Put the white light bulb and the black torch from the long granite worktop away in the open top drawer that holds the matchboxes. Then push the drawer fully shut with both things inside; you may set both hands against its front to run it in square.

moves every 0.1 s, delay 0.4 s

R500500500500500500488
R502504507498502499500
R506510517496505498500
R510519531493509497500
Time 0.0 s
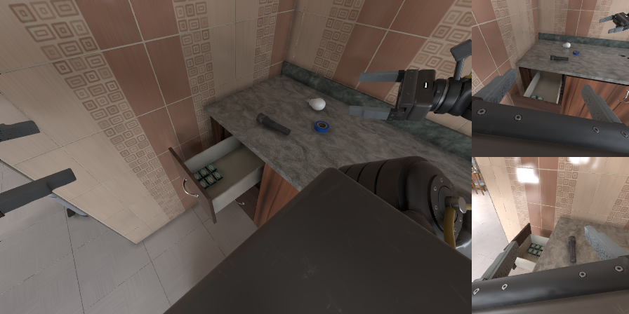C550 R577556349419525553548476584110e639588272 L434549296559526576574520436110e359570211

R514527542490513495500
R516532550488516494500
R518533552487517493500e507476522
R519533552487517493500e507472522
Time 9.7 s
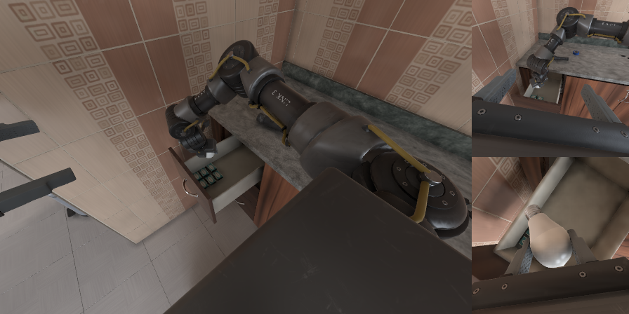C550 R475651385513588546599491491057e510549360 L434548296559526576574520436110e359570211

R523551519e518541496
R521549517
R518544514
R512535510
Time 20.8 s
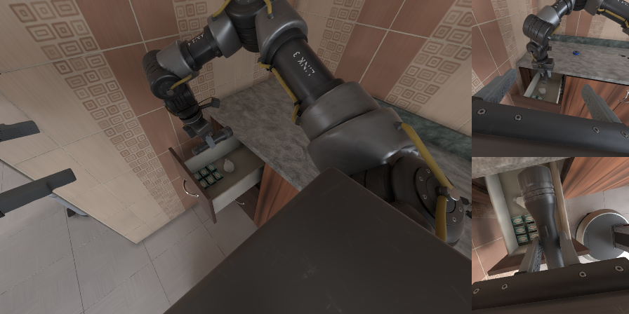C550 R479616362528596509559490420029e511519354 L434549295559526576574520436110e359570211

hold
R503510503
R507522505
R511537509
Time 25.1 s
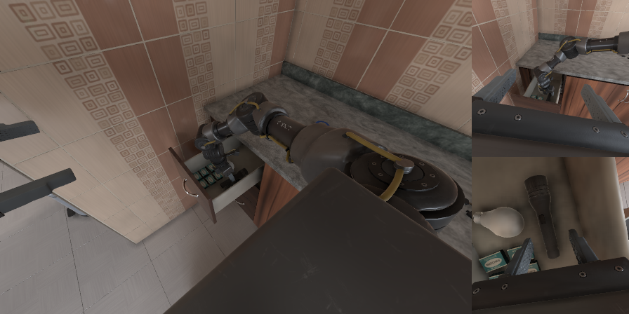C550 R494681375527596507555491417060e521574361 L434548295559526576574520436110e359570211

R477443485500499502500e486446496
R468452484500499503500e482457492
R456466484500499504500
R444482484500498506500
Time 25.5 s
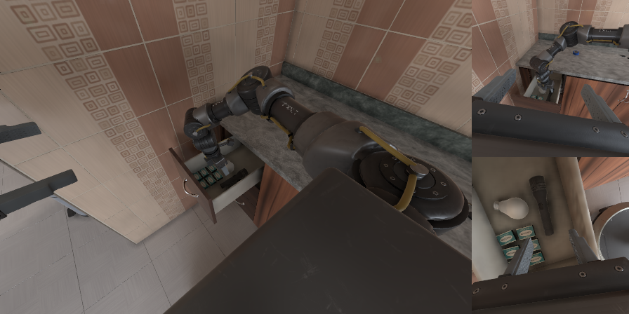C550 R488659370525597508555493417060e519555363 L434549296559526576574520436110e359571211

R438495485501498508500
R435500485501497510500
R435502486502497512500
R439506488502496511500e469508480
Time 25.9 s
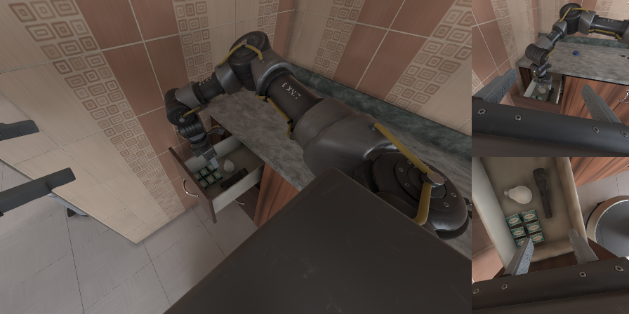C550 R474642365520598509557496418060e510543359 L434548296559526576574520436110e359570211

R445517490502497507500
R464532496501497499500
R488546503500499490500
R507547508500500486500
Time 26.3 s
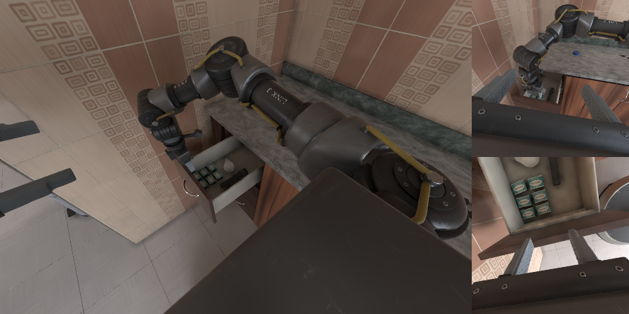C550 R453641360509599511559504420060e501545354 L434549295559526576574520436110e359570211

R513540508499500486500
R510525506500500491500
hold
hold
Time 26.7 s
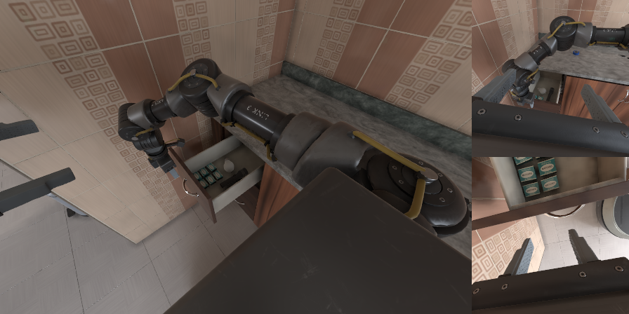C550 R439654358511599512562502422060e483558339 L434548296559526576574520436110e359570211

hold
hold
R500500500
R501500501
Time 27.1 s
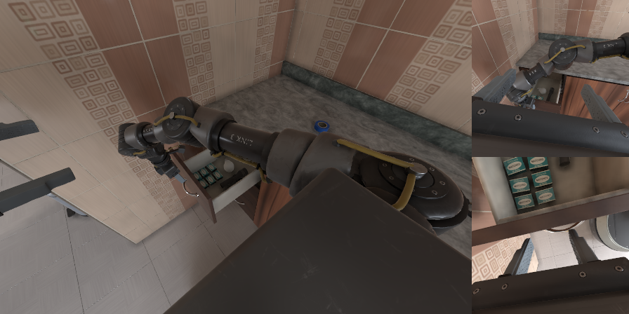C550 R442662360522597511562495421060e477566332 L434548296559526576574520436110e359570212

R506500505
R513500510
R520500515501499499500
R525500520502498498500
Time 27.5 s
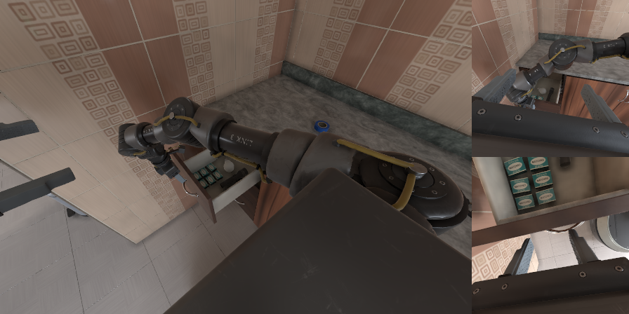C550 R442662360521597512562496421060e477566332 L434548295559526576574520436110e359570211

R533499527505497497500
R539499532507495496500
R545499536510492494500
R548498538512491492500
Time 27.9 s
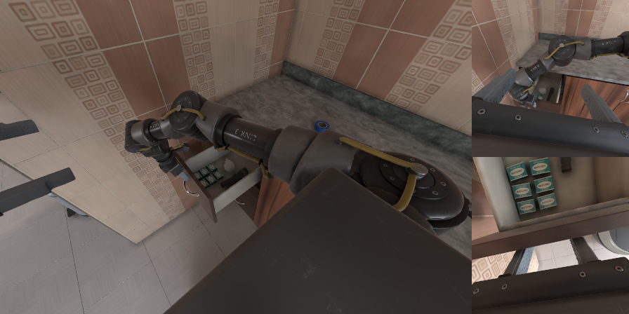C550 R448663365522597513563496422060e482564338 L434548295559526576574520436110e359570211

R548498538513490491500
R545498536513490490500e518501514
R543499534513491489500e515506510
R541499532514492488500e511509506
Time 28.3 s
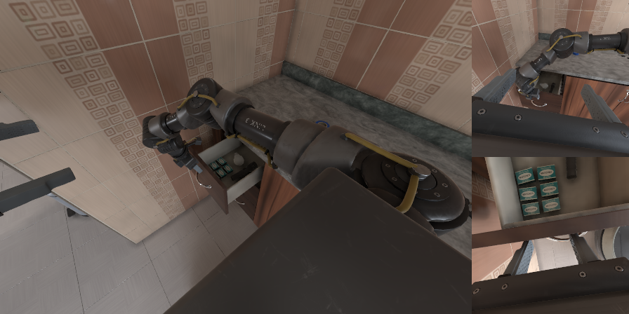C550 R463662377526593526569501428060e492561347 L434548296559526576574520436110e359570211

R540500532514493488500e506509503
R538500530513493487500e507513502
R537500529513494487500e507518501
R534500527512495487500
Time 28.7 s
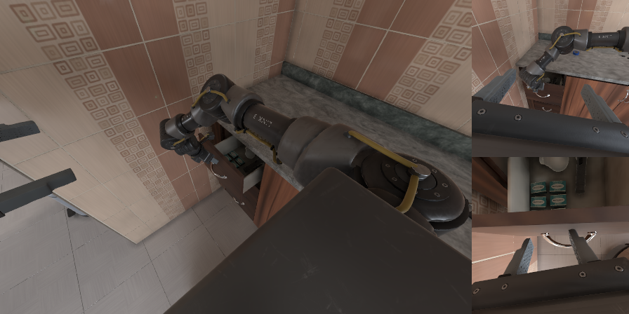C550 R479663390534583545577502437060e498563352 L434549296559526576574520436110e359570211

R529500523510497489500
R524500519508498491500
R518500514505499494500e507512501
R515500511e511508505
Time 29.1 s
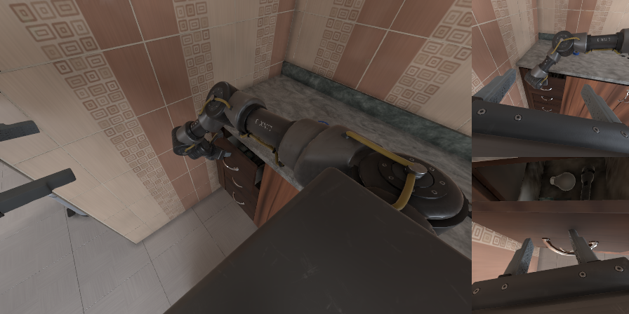C550 R491663399542569559582500443060e500567352 L434549295559526576574520436110e359570211

R513500510
R511500508
R508500505
hold
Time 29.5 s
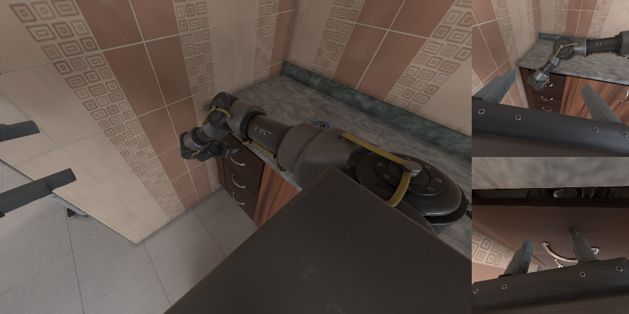C550 R500663406547558566583496444060e501573351 L434549295559526576574520436110e359570211

R505500504
hold
R506500504
R501500501500499500500
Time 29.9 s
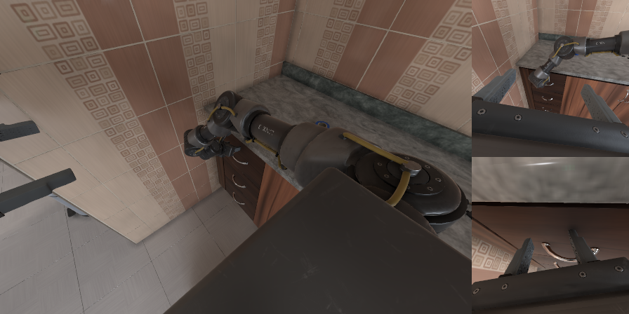C550 R503663408547559566583496444059e505574354 L434549296559526576574520436110e359570212

R493500494499499501500
R482500485496500504500
R469500475493501508500
R463498471490502511500
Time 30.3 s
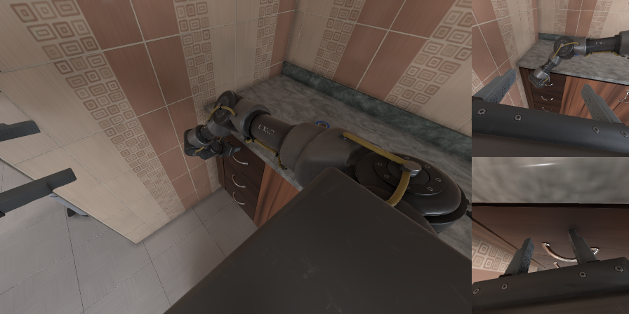C550 R503663408547559566582496444059e504574353 L434549296559526576574520436110e359570212

R462498471489503512500
R467499474489504511500
R475500480491504509500
R485500488494503506500
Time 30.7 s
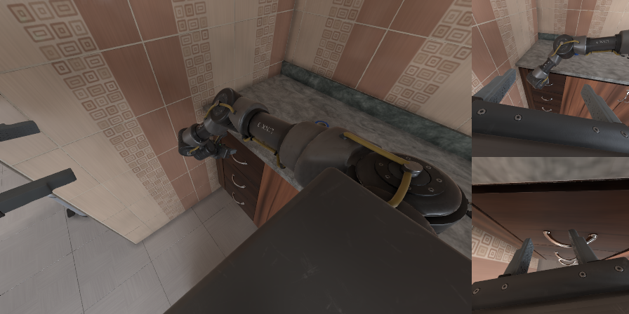C550 R495663402544566562582499443060e502572353 L434548295559526576574520436110e358570211

hold
hold
hold
hold
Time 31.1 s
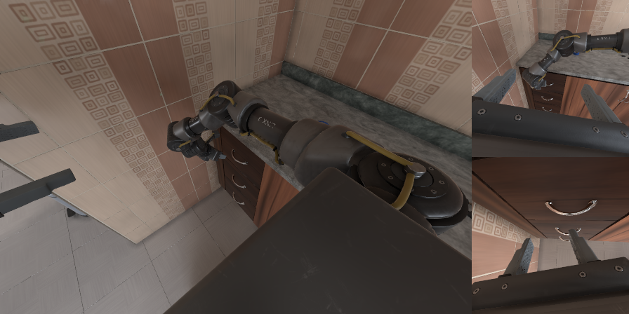C550 R483662393537578551579502439060e501568353 L434549295559526576574520436110e359570211

hold
hold
hold
hold
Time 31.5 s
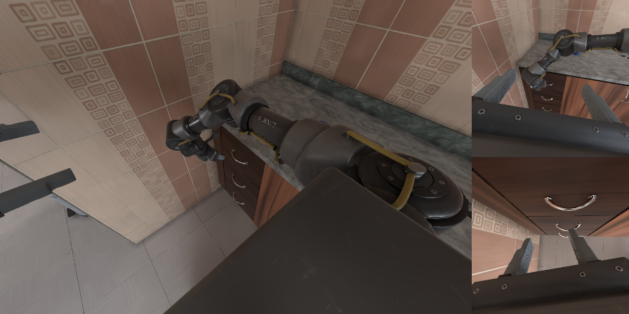C550 R482662392536579549579502439060e501567353 L434549295559526576574520436110e359570211

hold
hold
hold
hold
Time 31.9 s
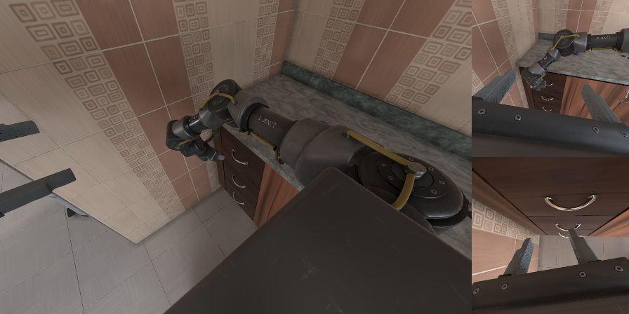C550 R482662392536579549579502439060e501567353 L434549295559526576574520436110e359570211

done
